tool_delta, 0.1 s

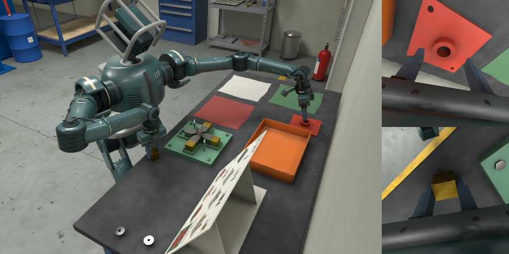R -159 788 907, 0 100 0, 83 0 55, 36. L 538 750 1147, 25 97 -5, 23 -1 97, 70. Base. Camera 819, 0 58 81, 100 1 0

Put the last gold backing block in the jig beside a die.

R500500496500500500465 L500500500 B500500500
